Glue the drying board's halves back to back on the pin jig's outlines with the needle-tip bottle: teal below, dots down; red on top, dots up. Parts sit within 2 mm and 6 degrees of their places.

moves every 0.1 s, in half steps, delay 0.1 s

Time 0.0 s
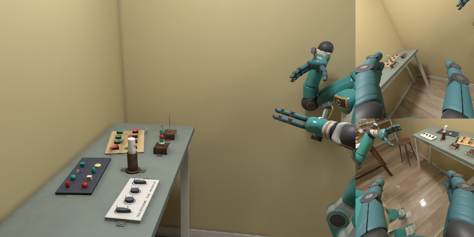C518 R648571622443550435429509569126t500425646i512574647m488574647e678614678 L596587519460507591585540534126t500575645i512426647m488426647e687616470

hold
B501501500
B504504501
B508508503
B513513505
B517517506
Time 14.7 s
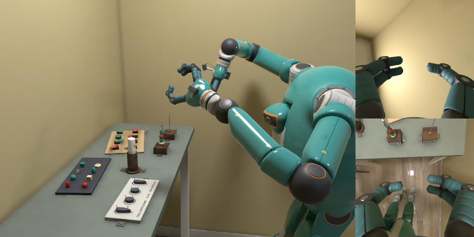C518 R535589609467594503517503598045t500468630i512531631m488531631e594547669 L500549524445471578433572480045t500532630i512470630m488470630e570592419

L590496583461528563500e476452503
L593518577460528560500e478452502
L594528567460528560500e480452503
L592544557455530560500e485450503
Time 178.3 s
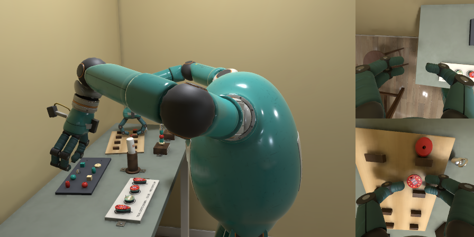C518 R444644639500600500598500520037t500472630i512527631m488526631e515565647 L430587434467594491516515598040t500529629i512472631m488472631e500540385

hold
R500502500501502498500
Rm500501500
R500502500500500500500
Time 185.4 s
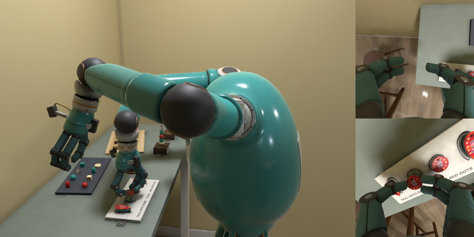C518 R457636484499600496564503577024t500478630i512519630m488518631e469567559 L430587434467594491516515598040t500529629i512472631m488472631e500540385

hold
hold
hold
R498502499
hold
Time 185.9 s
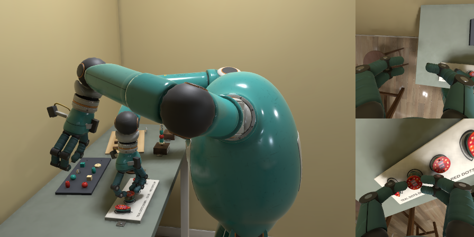C518 R457637484499600496564504577024t500478630i512519630m488518631e469567559 L430587434467594491516515598040t500529629i512472631m488472631e500540385

R500504500
R499504502
R500506500
R500506500
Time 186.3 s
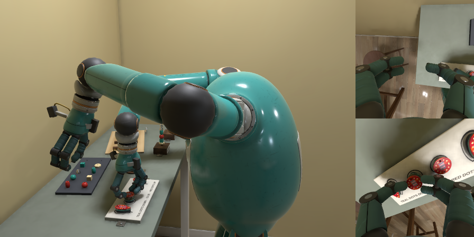C518 R457638484499600496564504577024t500478630i512519630m488518631e469567559 L430587434467594491516515598040t500529629i512472631m488472631e500540385

R500508500
R500510500
R500510500
R500508500
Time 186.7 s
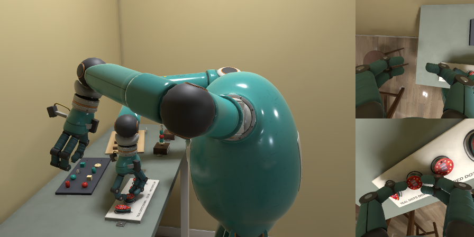C518 R457640484499600496564504577024t500478630i512519630m488518631e469568559 L430587434467594491516515598040t500529629i512472631m488472631e500540385

hold
R500502500
Rm500498500
hold
Rt500503499i500497499
Rt500501500i500499500m500499500
Rt500499500i500501500m500501500
Rt500498500i500502500m500503500
Rt500496500i500504500m500504500
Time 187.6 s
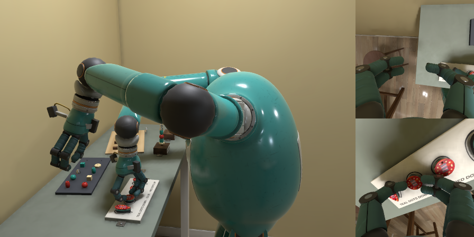C518 R457640484499600496564504577025t500477630i512519630m488519630e469569559 L430587434467594491516515598040t500529629i512472631m488472631e500540385

Rt500495500i500505500m500505500
Rt500492500i500510500m500511500
Rm500509500
hold
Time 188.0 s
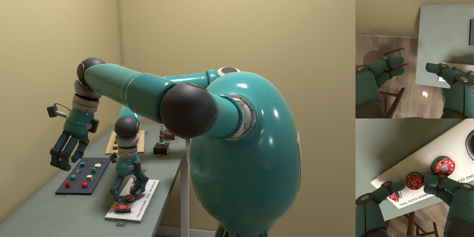C518 R457640484499600496564504577042t500469630i512528631m488528630e469569559 L430587434467594491516515598040t500529629i512472631m488472631e500540385

Rt500499500
R500498500
R500490500
R500478500
R499458502
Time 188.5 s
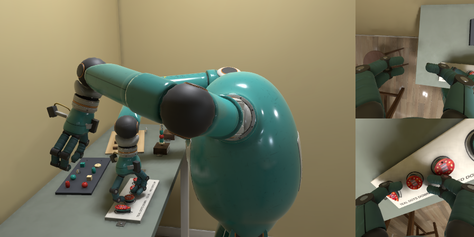C518 R457640484499600496564504577045t500468630i512530631m488531630e469568559 L430587434467594491516515598040t500529629i512472631m488472631e500540385

R499440506499500502500
R499428524497496505500
R498422544496494512500
R496428572493490517500
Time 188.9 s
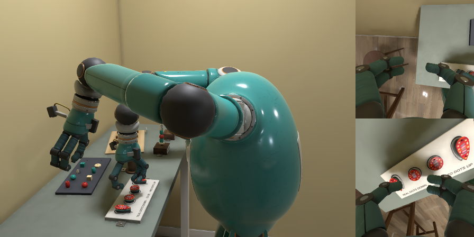C518 R457625488496600494562507578045t500468630i512530631m488531630e468558567 L430587434467594491516515598040t500529629i512472631m488472631e500540385

R495438592492486520500
R494446603492486523500
R495450605495486522500
R494452607499486520500
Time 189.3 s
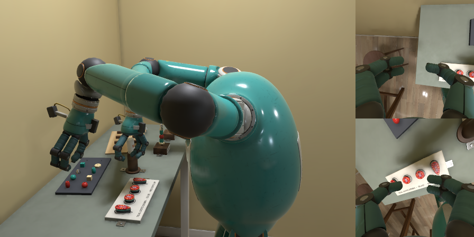C518 R455612508480597487552521582045t500468630i512530631m488531630e471550592 L430587434467594491516514598040t500529629i512472631m488472631e500540385

R493454609503486515500
R493458609508484511500e551470601
R490464610512484508500e557472590
R489468612512486506500
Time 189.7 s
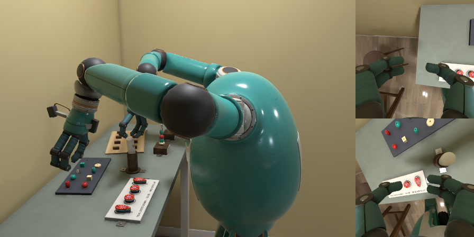C518 R454603528472595486541525588045t500468630i512530631m488531630e479546610 L430587434467594491516514598040t500529629i512472631m488472631e500540385

R491470613516486504500
R491476613516486504500
R491482613516486504500
R491486613517486502500
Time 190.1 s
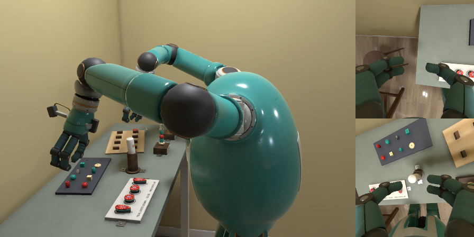C518 R452597553469595493531517594045t500468630i512530631m488531630e493543628 L430587434467594491516514598040t500529629i512472631m488472631e500540385

R490488605517488502500e567494548
R491492590514490503500e558494537
R494494571511490501500e547494527
R496498547509494500500e527500517
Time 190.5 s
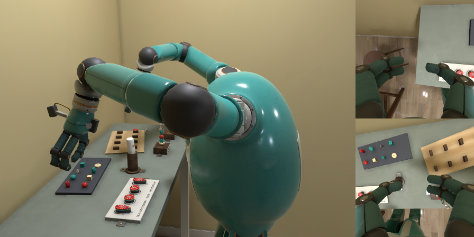C518 R450594578467594501520506598045t500468630i512530631m488531630e510542641 L430587434467594491516515598040t500529629i512472631m488472631e500540385

R496496529506496501500
hold
R500500504
hold
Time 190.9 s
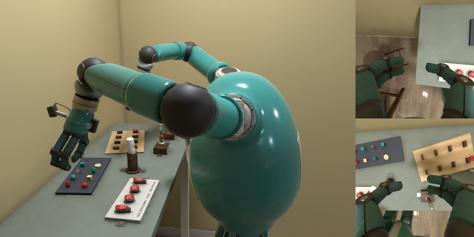C518 R450594584467594503518503598045t500468630i512530631m488531630e513542642 L430587434467594491516515598040t500529629i512472631m488472631e500540385

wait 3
R498502499
R496502498
hold
hold
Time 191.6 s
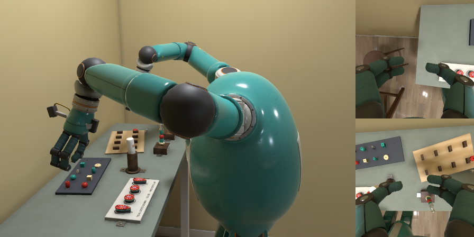C518 R449594583467594503518503598045t500468630i512530631m488531630e512542642 L430587434467594491516515598040t500529629i512472631m488472631e500540385

hold
L506504505
L511512513502500501500
L521528524503500499500
L531546536504500497500
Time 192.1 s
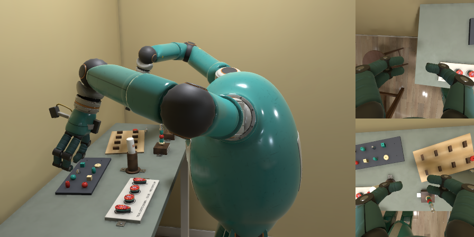C518 R449594583467594503518503598045t500468630i512530631m488531630e512542642 L431589436467594492516514598040t500529629i512472631m488472631e500540385

L539566550505500496500
L546580560505502494500
L549584566506502492500
L551586567506500488500
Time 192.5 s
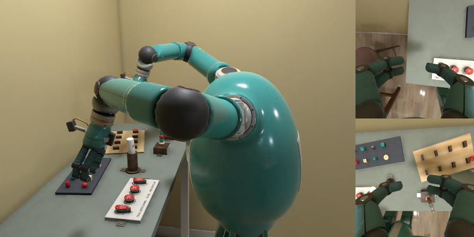C518 R449594583467594503518503598045t500468630i512530631m488531630e512542642 L439602445470595495517511598040t500529629i512472631m488472631e497542386

L549586566507500474500
L546582562505500464500e425530536
L535574550504500466500
L525562535502500474500
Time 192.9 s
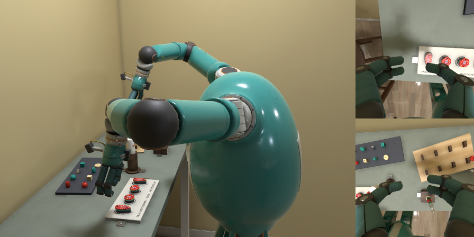C518 R449594583467594503518503598045t500468630i512530631m488531630e512542641 L451622461490599499518503598040t500529629i512472631m488472631e479550393

L514548516501500485500
L504530505
L500514500501500498500
L500504500
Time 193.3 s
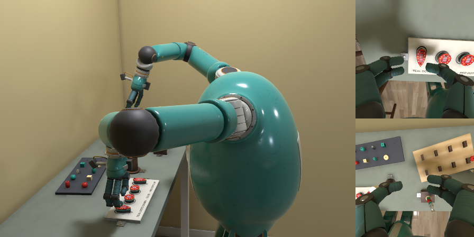C518 R449594583467594503518503598045t500468630i512530631m488531630e512542641 L454631464499600500518500598040t500529629i512472631m488472631e475554396

hold
hold
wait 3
L500502500
hold
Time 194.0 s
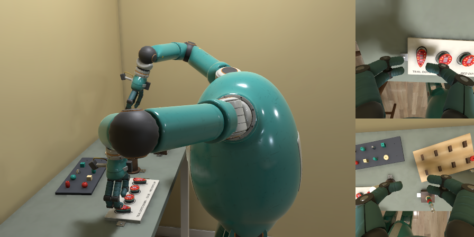C518 R449594583467594503518503598045t500468630i512530631m488531630e512542641 L454632464500600500518500598040t500529629i512472631m488472631e475554396

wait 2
L498502499
L498504495
L497508492
L497508492
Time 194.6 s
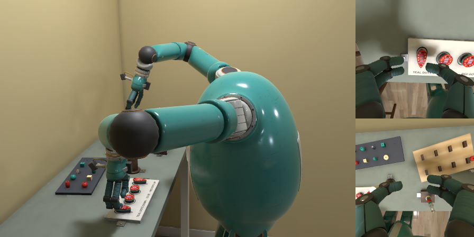C518 R449594583467594503518503598045t500468630i512530631m488531630e512542642 L453632464500600500518500598040t500529629i512472631m488472631e476554395

L497508492
L497508494
L499510497
L500510500
